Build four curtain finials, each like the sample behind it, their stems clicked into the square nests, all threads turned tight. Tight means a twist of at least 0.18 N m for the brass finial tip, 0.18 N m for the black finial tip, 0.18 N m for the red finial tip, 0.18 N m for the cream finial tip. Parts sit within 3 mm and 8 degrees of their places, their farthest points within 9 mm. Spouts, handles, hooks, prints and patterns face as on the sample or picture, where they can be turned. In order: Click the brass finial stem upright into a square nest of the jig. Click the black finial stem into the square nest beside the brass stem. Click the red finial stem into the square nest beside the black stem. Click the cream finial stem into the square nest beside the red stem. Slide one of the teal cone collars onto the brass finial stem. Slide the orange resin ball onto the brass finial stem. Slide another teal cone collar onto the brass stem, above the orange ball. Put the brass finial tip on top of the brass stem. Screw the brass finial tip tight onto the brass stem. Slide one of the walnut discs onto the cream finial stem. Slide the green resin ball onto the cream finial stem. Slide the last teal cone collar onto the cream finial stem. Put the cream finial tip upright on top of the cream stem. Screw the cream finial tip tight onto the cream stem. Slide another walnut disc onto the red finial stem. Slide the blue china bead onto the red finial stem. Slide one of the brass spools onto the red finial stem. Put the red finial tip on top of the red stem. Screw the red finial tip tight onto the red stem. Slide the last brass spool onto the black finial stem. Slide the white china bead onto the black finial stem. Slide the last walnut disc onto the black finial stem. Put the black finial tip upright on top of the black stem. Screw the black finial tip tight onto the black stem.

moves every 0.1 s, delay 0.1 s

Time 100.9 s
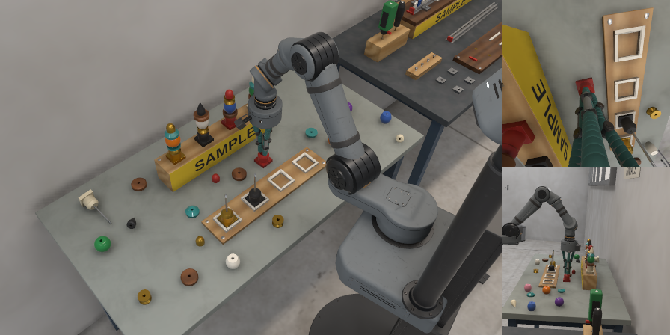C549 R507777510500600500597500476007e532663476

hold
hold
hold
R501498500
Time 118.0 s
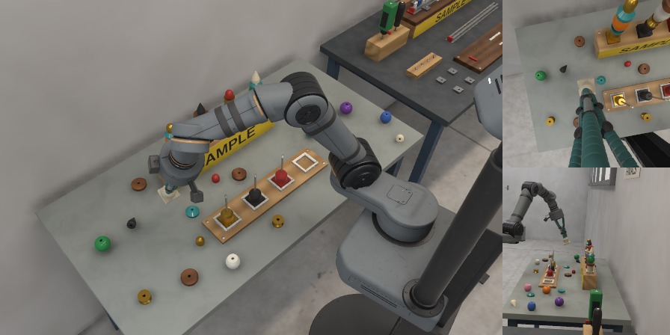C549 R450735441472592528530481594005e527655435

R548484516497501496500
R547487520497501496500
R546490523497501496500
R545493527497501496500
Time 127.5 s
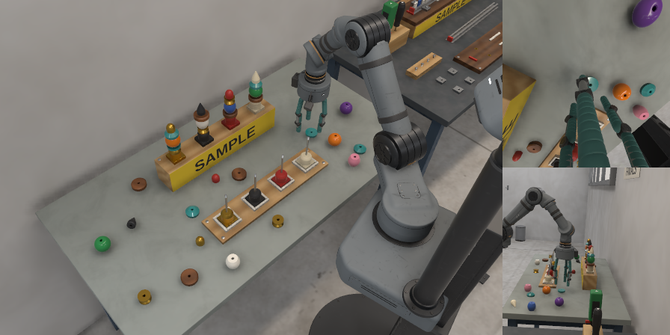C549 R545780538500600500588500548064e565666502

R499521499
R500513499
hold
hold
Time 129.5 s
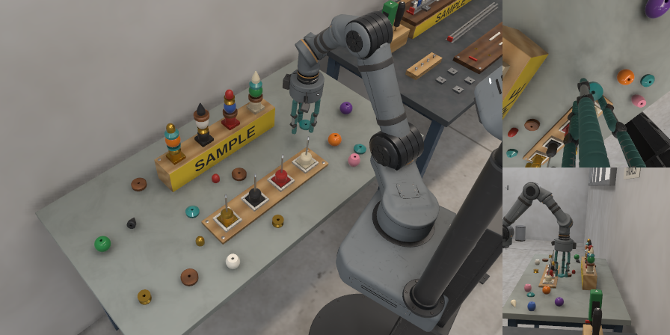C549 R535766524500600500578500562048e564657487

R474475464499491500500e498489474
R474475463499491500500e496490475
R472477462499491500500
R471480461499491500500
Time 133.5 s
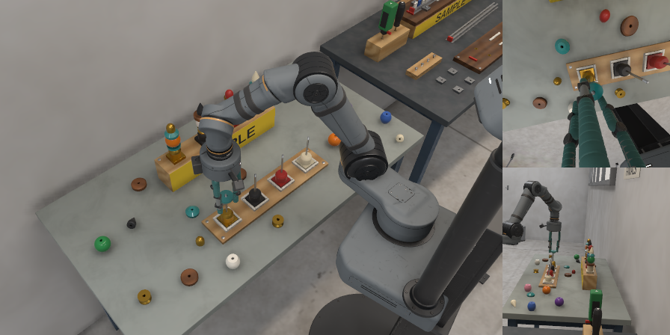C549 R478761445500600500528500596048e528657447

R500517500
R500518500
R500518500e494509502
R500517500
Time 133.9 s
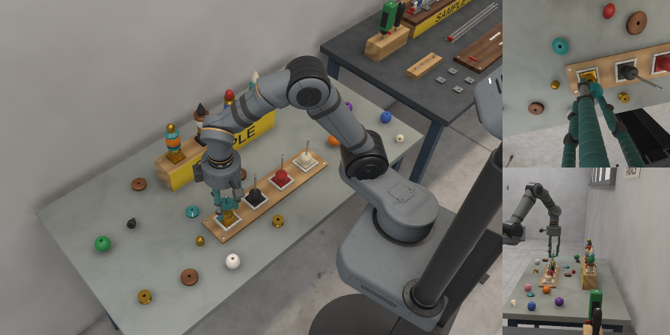C549 R478769445500600500528500596048e525660447

R500514500
R500511500
R500506500
hold
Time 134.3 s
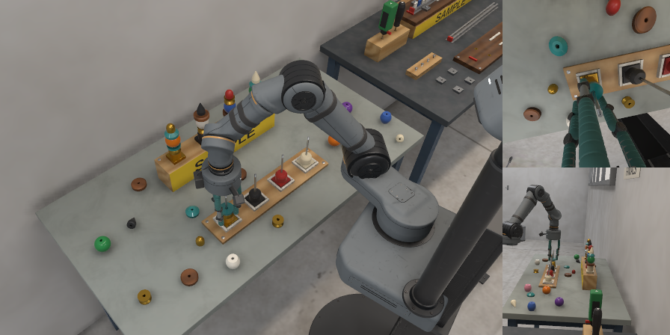C549 R478773445500600500528500596048e523662448

hold
R500500500501500500520
hold
R500500499500500500500
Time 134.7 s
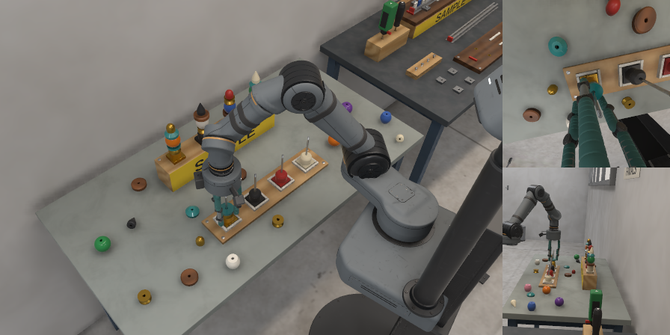C549 R478773445500600501528500596056e523662447

hold
hold
hold
R502492502
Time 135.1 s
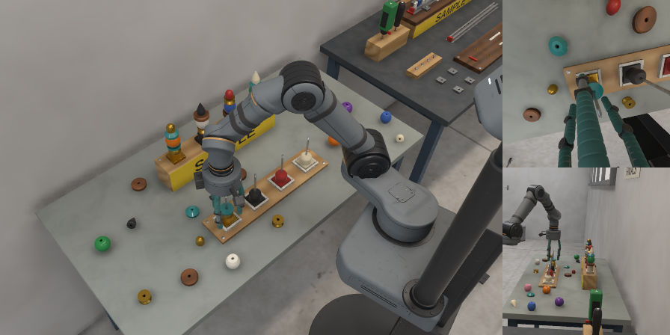C549 R478773445500600500528500596068e523662447

R505478505
R515475514
R528484526
R538493535
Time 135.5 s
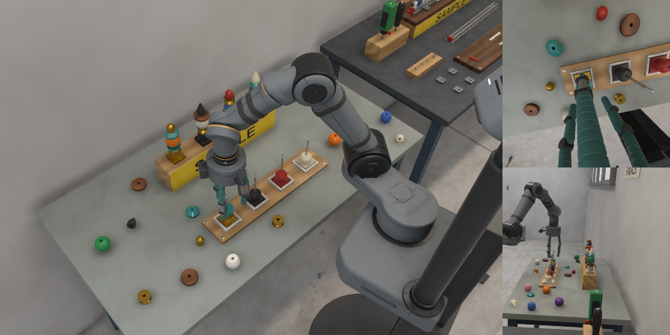C549 R485765451499600500528500596068e532657451

R541496538
R541497537
R540498536
R540499536
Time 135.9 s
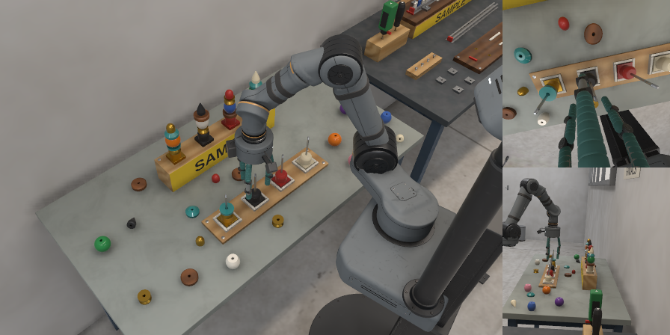C549 R502764468499600500528500596068e547652460

R541501537
R541502537
R540503537
R540505537
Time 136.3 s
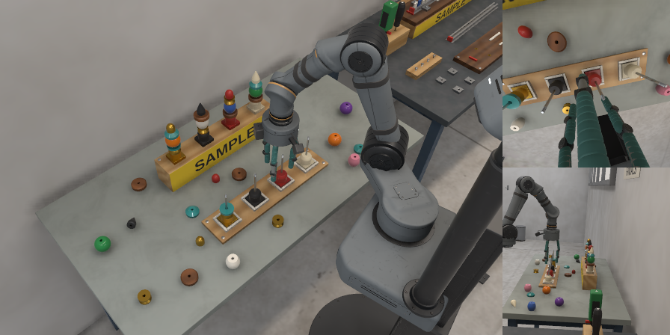C549 R520764484499600500528500596068e560651467

R540507536
R540509536
R540510536
R539511536
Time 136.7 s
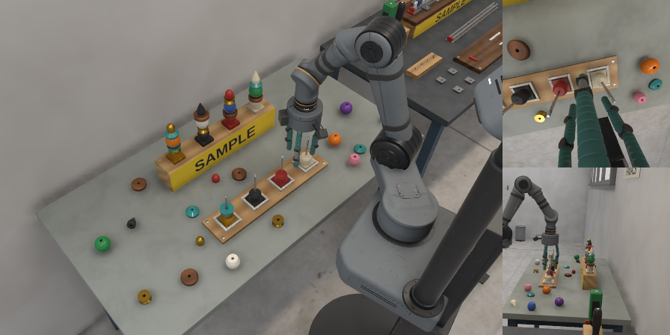C549 R536768498499600500528501596068e567651473

R539512536
R540513536
R540513536
R537512534
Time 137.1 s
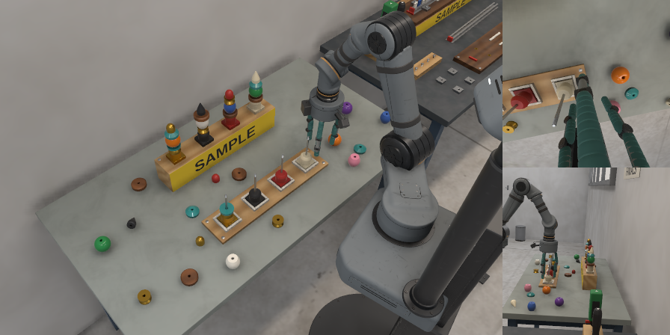C549 R555774516500600499528501596068e577655486

R534511531
R524508523
R511503511
hold
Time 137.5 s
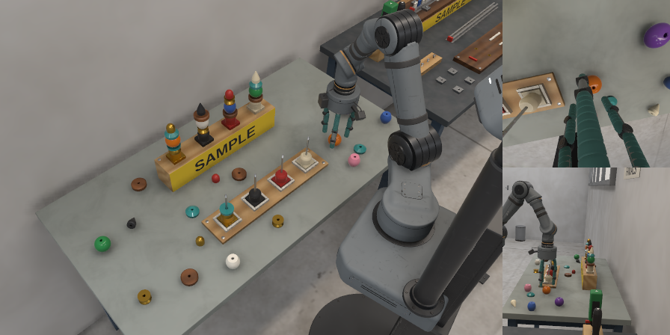C549 R566777526500600499528501596068e582658493

hold
hold
hold
hold
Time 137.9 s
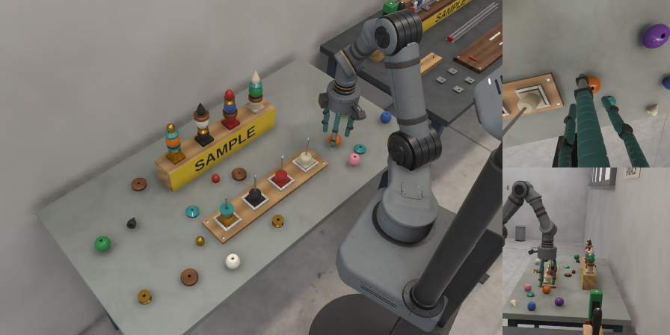C549 R566777525500600500528500596068e582658492

hold
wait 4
R500510500
R500521500
R500525500
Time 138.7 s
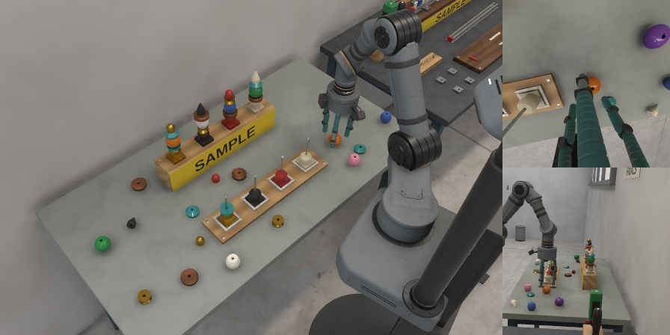C549 R566780525500600500528500596068e581660495

R501522500
R501513500
hold
hold
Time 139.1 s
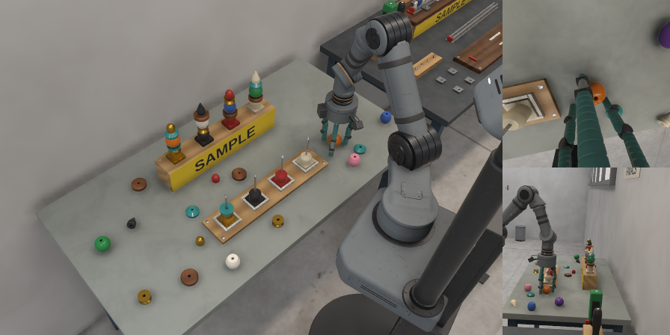C549 R566788526500600500528500596068e579663499

hold
R500501500500500500480e503502499
hold
hold
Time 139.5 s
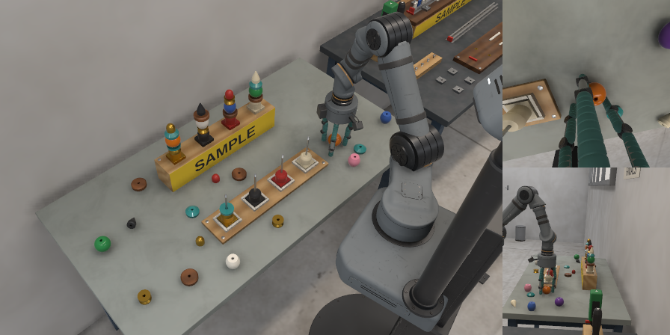C549 R566788525500600500528500596060e579664499

R499500500
hold
hold
R500500500
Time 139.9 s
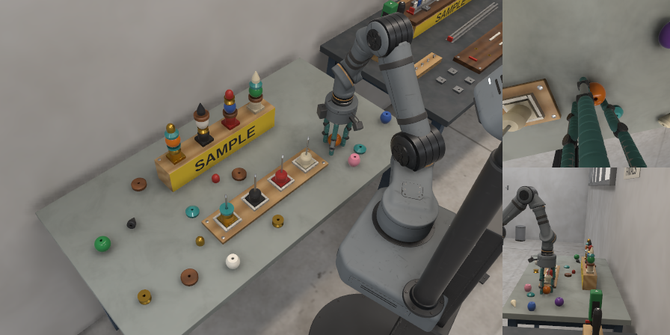C549 R566788525500600500528500596053e579664499

R500496500500500500506
R499483500500498500500
R498469498500495500500
R495459495500493500500
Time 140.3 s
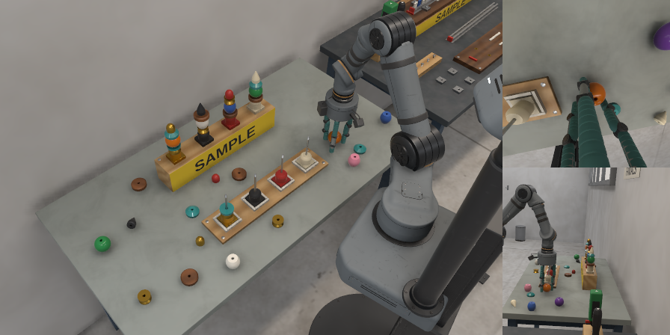C549 R565781525500600500525500597053e581659494

R491454491499492500500
R484455485499491499500
R478459479499490499500
R472465474500491500500
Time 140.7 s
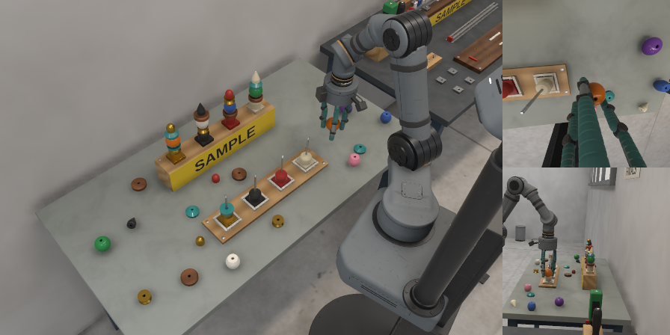C549 R559761519500600500512500599053e584651480

R469471471499492500500
R467476469499492500500
R465478468499492500500
R464480467499492500500
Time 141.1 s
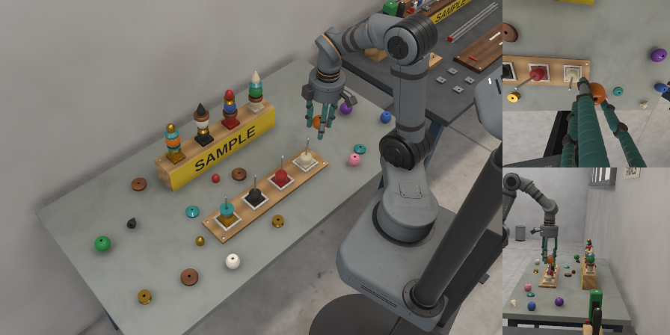C549 R545750506500600501500499600053e582648469

R464483466499491500500
R464486466500491500500
R463488466500492500500
R463491465499492500500
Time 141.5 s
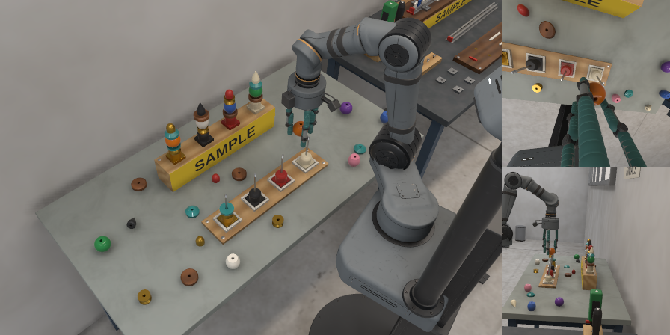C549 R529743491500600501487499599053e576647464

R463494465499492500500
R463498465499492500500
R462500464499492501500
R462504465500492501500
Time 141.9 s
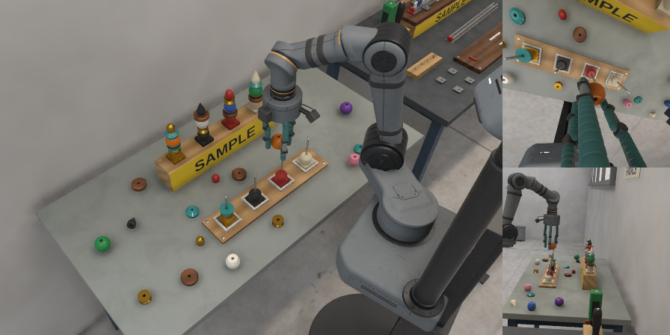C549 R513742475501600500475500597053e565648460

R462507465500492501500
R463509465500492501500
R464510466500492501500
R464511466500492501500
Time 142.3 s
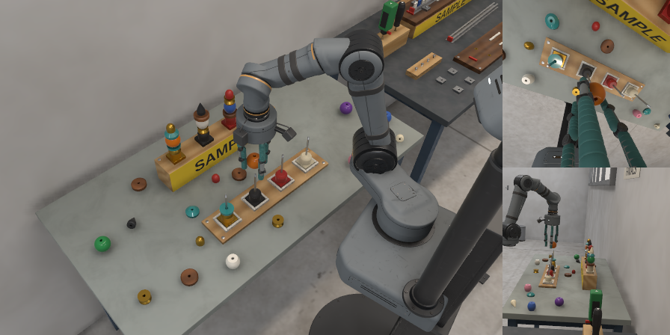C549 R497746460501600501463500593053e550650455

R464512466499492501500e466511489
R466511469499493501500
R472509475499494501500
R484505485
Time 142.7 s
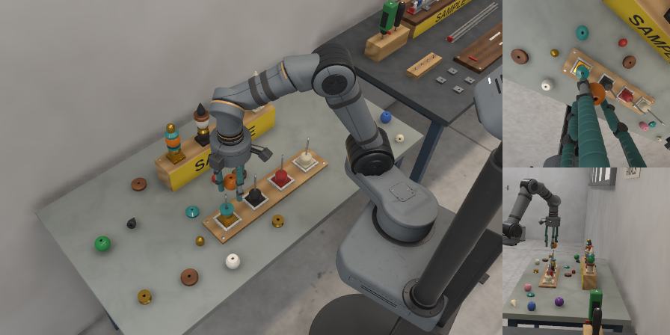C549 R482750446501600500453500588053e536654449

R495501495500499501500
hold
hold
hold
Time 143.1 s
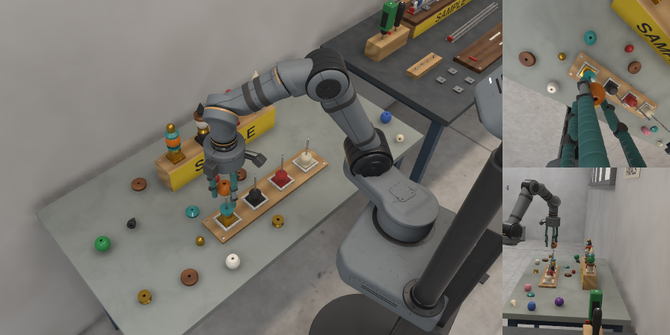C549 R481751445500600500452500588053e535655449

hold
hold
hold
R501501501
R502503501
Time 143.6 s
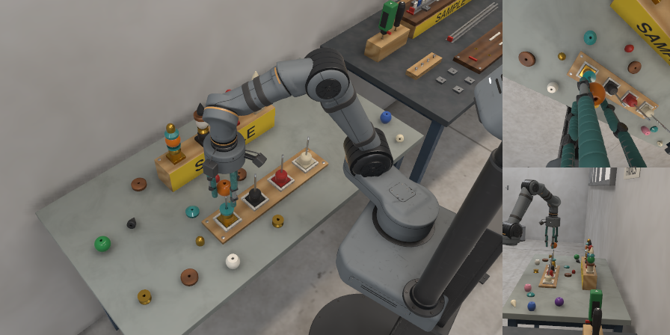C549 R481751445500600500452500588053e535655449

R502505501
R501505501
R500505501
R500506500
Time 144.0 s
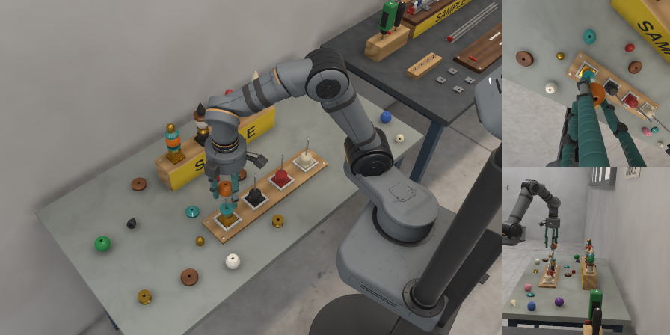C549 R481753446500600500452500588053e535655449

R500506500
R501505500
R501503500
hold
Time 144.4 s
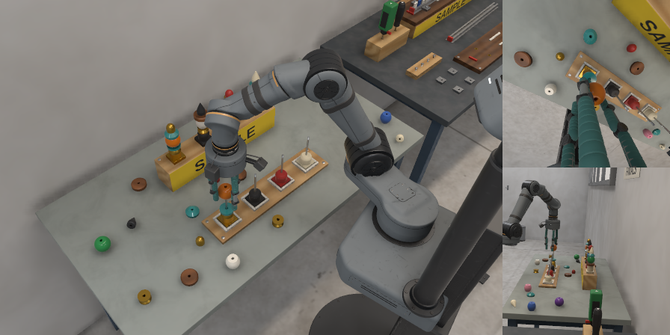C549 R482755446500600500452500588053e534656449

R500500500
hold
hold
R500506500
R500514500
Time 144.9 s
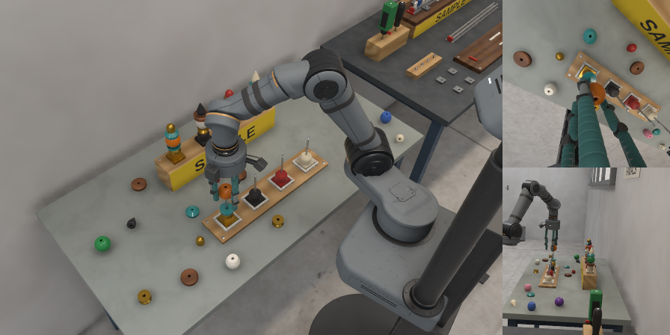C549 R482756446500600500452500588053e534656449

R500518500
R501518500
R500517501
R500517501
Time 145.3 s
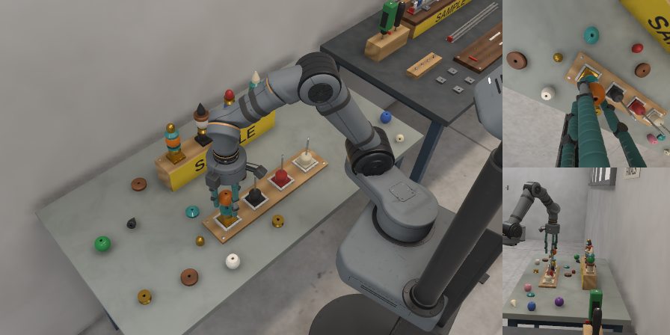C549 R481764445500600500452500588053e530658449

R501516501
R501512500
R501506500
hold
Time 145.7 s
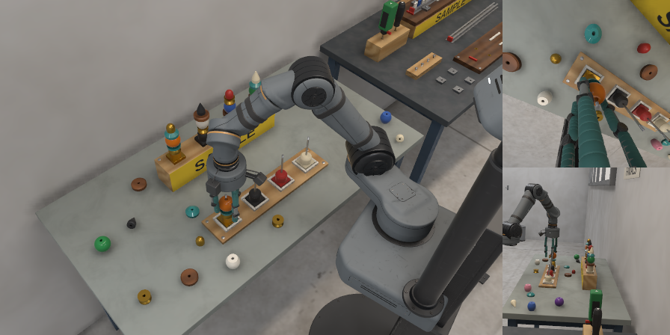C549 R481770445500600500452500588053e528660449

hold
R501500501500500500512
hold
hold
R500500500
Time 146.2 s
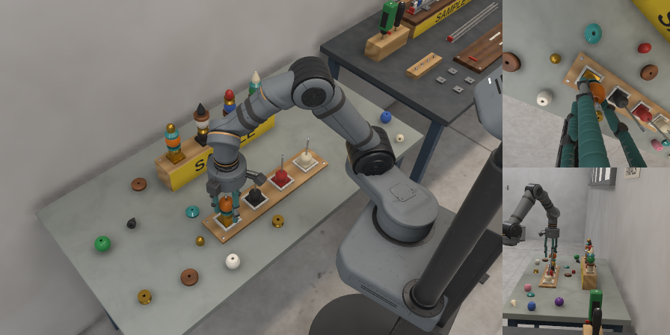C549 R482770446500600500452500588060e528660449

R499499500
R499488499500502500500
R499473500500504500500
R493462502500506500500
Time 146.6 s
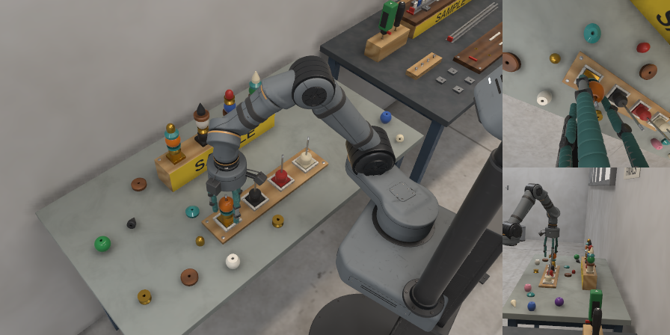C549 R481766446500600500454500589065e531658449

R485459504500508500500
R471474508500509499500
R458495512500509499500
R453513514500509500500
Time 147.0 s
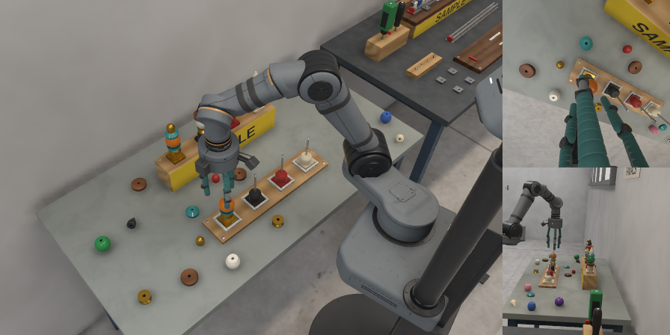C549 R473752448500600500465500594065e525659449

R455524514501509500500
R464533511501509500500
R474542507501508501500
R485544504500507502500
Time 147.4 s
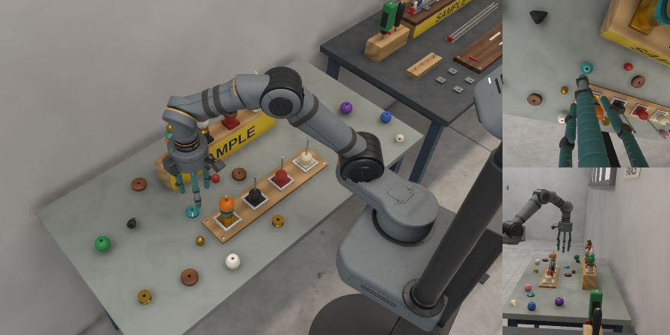C549 R455764453502600500478501598065e508672450

R494539503500506502500
R499524501500504501500
hold
hold
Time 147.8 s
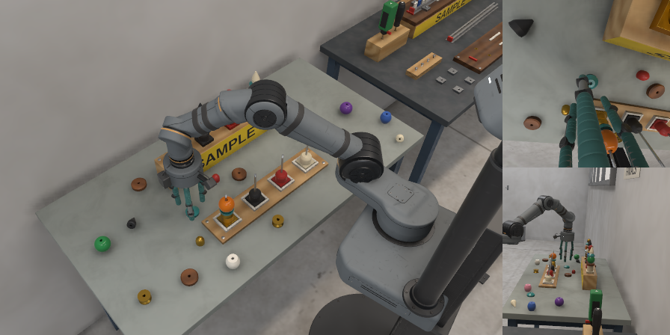C549 R453777454501600500485501599065e505677450

hold
hold
hold
R500511501
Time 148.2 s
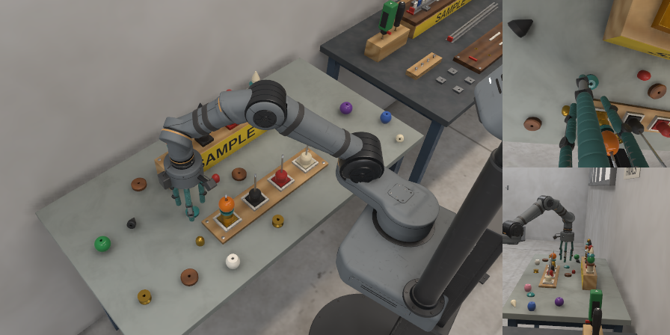C549 R453777454501600500485500599065e505677450

R500522501
R501527501e496515503
R500524501
R501514501
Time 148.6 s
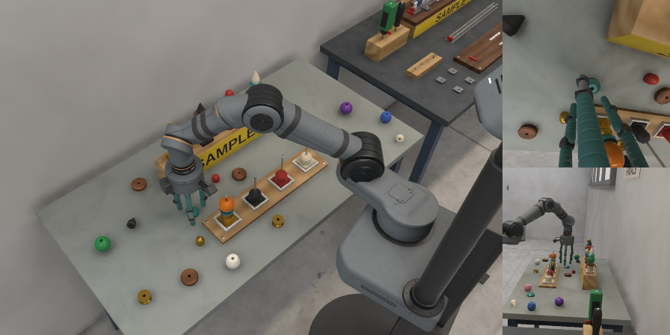C549 R453786454501600500485500599065e502683451

R500504500
hold
hold
R500501500500500500479
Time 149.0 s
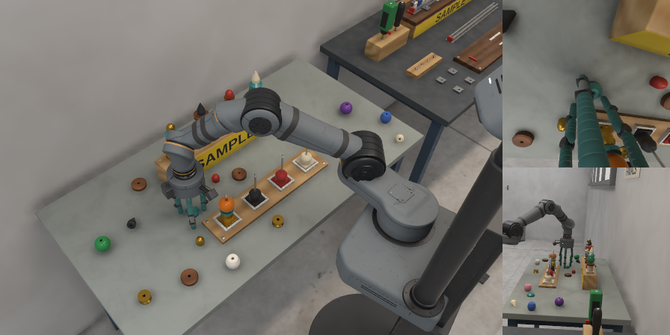C549 R453788454501600500485500599065e502684451

hold
R500501500
R501501500500500500500
hold
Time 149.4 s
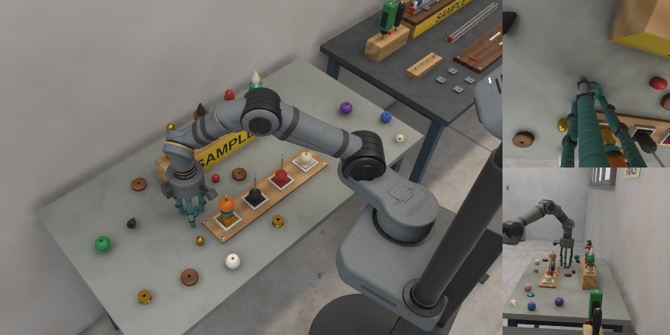C549 R453788455500600500485500599049e502683451

hold
hold
R500498500500499500500
R500484500500494500506
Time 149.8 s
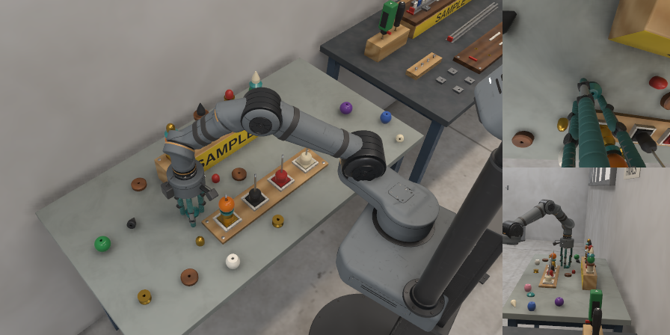C549 R453788454500600500485500599048e502683451

R500467500500488500500
R502456500500485500500
R503452499500483500500
R509453497500481499500
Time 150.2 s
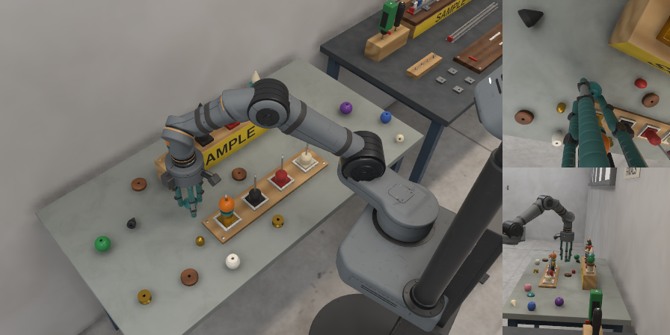C549 R454771454499600500464500593048e508674451

R516457495500481499500
R525462493500481499500
R533467492500481499500
R539477490500481499500
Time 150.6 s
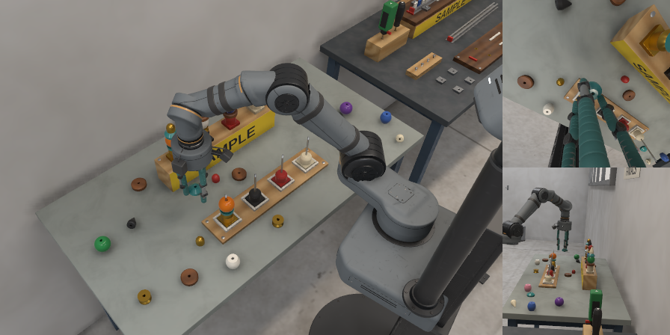C549 R463754452499600500438500579048e520662450

R543487489500482499500
R541497490500484499500
R535503491500487499500
R521504494500492499500
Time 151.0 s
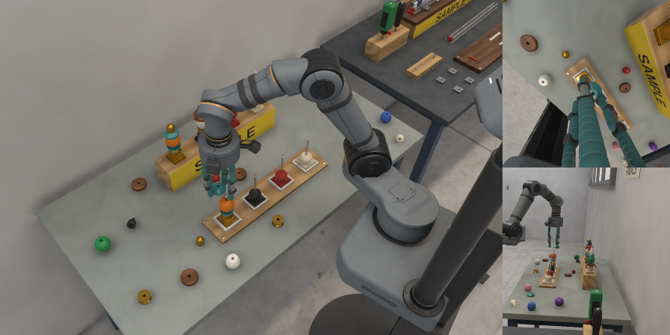C549 R481751448499600500421499562048e535655450

hold
hold
hold
hold
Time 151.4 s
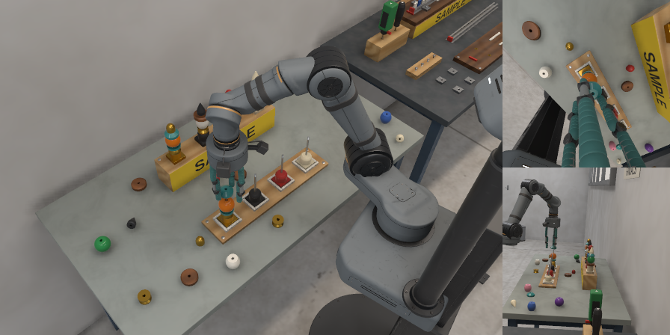C549 R482752447500600500420500560048e536654449

R501500500500500500500
R500500500
hold
hold
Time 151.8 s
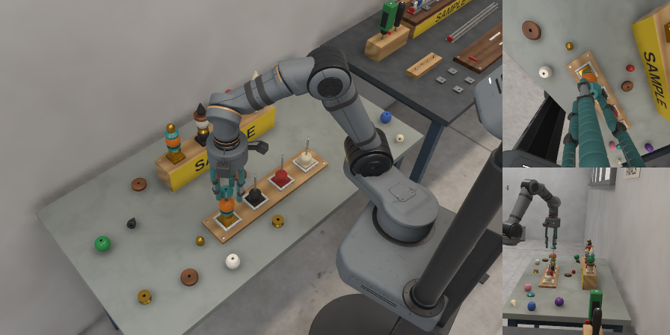C549 R482752447500600500420500560048e536654450

hold
R500501500
R499503500
R499505500
R500506500
R500506500
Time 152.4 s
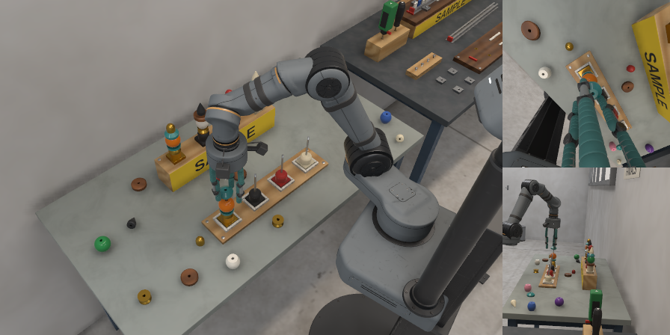C549 R482753447500600500420500560048e535655449

R500505500
R500505500499500500500
R500506500
R500506501
